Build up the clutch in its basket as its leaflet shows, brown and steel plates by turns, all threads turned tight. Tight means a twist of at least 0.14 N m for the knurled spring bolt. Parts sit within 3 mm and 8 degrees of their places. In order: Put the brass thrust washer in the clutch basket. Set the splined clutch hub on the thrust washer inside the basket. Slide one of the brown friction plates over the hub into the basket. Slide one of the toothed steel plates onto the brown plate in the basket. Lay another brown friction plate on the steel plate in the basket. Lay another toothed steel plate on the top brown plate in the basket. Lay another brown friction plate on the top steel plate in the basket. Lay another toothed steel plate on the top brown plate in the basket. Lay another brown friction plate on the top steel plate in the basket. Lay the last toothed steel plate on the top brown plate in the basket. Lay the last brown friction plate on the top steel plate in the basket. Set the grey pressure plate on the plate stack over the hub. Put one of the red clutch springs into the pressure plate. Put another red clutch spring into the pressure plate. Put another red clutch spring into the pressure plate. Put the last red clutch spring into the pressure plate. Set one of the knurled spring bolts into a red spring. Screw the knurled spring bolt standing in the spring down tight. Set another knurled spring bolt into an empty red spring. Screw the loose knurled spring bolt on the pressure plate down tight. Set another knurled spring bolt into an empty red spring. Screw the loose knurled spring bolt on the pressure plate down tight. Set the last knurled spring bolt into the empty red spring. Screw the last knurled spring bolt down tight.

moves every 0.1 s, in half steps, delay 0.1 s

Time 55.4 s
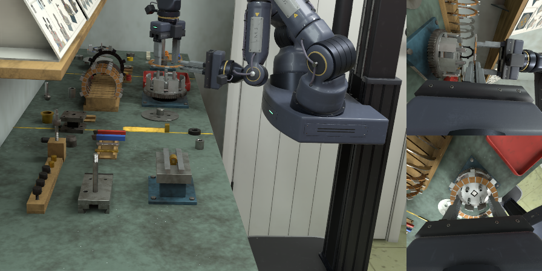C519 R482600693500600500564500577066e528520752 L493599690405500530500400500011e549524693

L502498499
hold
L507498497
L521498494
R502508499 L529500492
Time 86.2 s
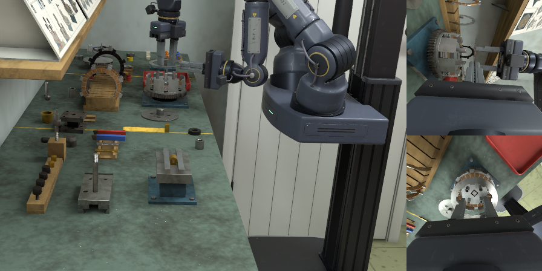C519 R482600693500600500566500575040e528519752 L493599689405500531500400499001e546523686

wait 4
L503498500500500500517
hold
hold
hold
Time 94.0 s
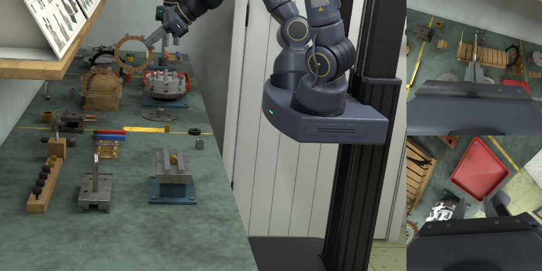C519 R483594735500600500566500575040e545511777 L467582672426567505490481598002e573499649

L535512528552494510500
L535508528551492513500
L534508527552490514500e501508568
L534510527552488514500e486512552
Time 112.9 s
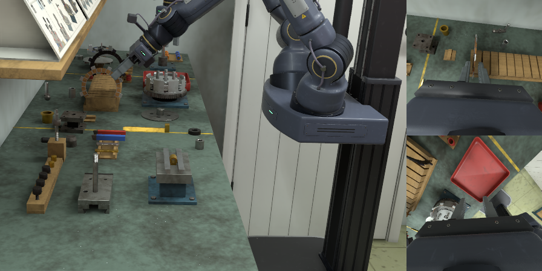C519 R483594735500600500566500575040e545511777 L446604660429571494491499600018e547512654

L503500500
L503500500500500500482
hold
hold
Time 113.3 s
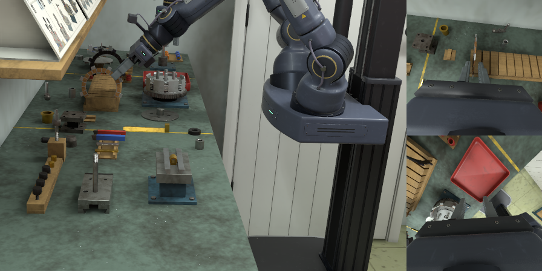C519 R483594735500600500566500575040e545511777 L446605660429571494491499600018e547512655

hold
hold
hold
L503490500
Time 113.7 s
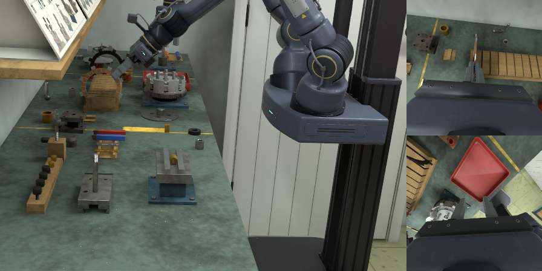C519 R483594735500600500566500575040e545511777 L446605660429571494491499600002e547512655

L504468499
L516448500
L542434502
L566428506
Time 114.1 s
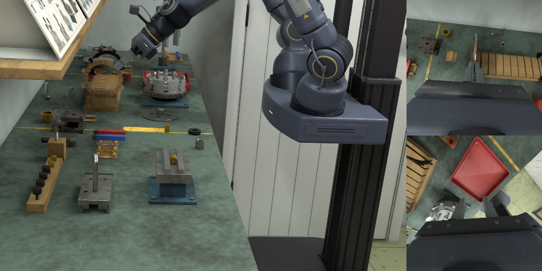C519 R483594735500600500566500575040e545511777 L448597660429571494490499600002e550510650

L583426511504500502500
L582440516515500503500
L571460525532498508500
L555478530542496510500
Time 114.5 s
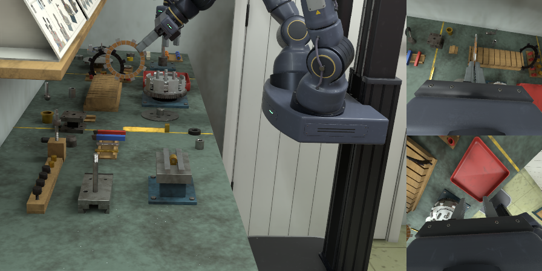C519 R483594735500600500566500575040e545511777 L464583663428569499491491599002e568501643

L535494528539496510500
L524504524532498508500
L520508522529498508500
L526508526535494508500
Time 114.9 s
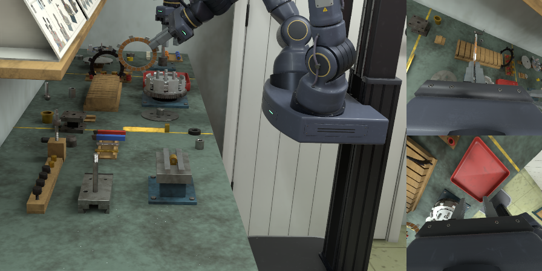C519 R483594735500600500566500575040e545511777 L471582669423562516490464593002e577498645

L531506532546492512500
L531506532550490514500
L532510531552490514500e483510547
L533512532554490513500e473514540
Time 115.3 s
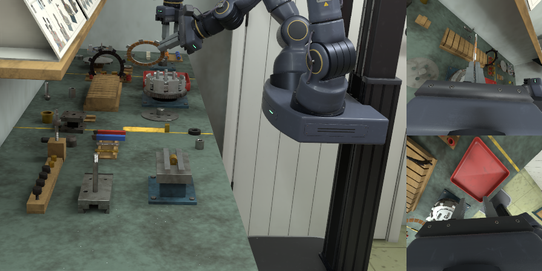C519 R483594735500600500566500575040e545511777 L478584676417547529489434575002e579498664

L533514532554488513500e463518537
L536516532552488514500e450526540
L536520532552488514500e436536548
R503498488 L535528531552488514500e421552558
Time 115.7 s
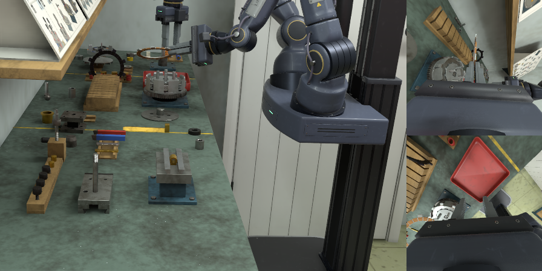C519 R483594735500600500566500575040e545511777 L485588683410525536492410542002e571502672

R502500470 L535540531552486514500e406574568
R499498444e475512482 L533544525546486512500e410584564
R499496419 L528542519537488511500e426582554
R501496405 L519526511523492507500
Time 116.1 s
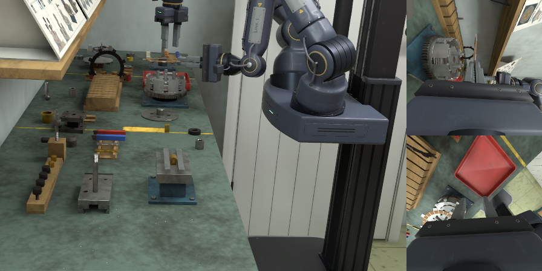C519 R482594726500600500566500575040e542512774 L492597689405505532498400508002e553516685

R501496402
R500496398
R498498399 L502498499501500502500
R500508413
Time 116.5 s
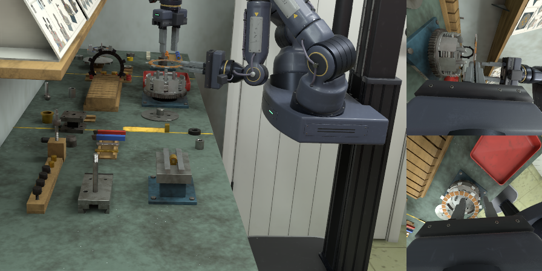C519 R482593705500600500566500575040e534515763 L493599690404501530500400501002e548523689

R501522438
R501530463
R502532486
R502522499
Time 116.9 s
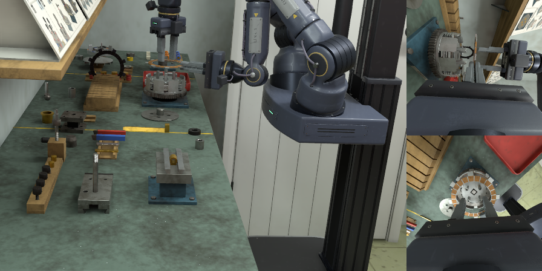C519 R482598693500600500566500575040e529519753 L493600690404500530500400500002e548523689

R501510502
hold
hold
R503498500500502500529
hold
